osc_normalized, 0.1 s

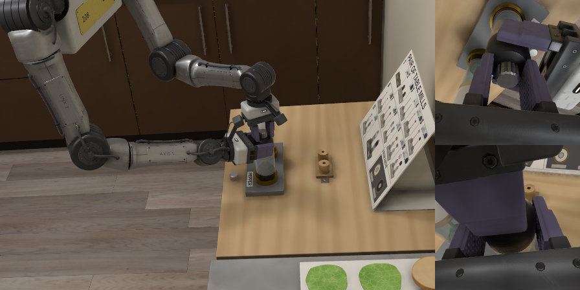R 504 35 982, 77 62 -18, 63 -78 0, 55. L 502 35 1021, 0 0 -100, -79 -61 0, 33. Base. Camera 998 -1519 2127, -31 76 -57, 95 30 -11

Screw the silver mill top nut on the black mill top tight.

[0.000, 0.000, 0.000, 0.000, 0.000, 0.000, 0.04, 0.000, 0.000, 0.000, 0.000, 0.000, 0.000, 1.00, 0.000, 0.000, 0.000]
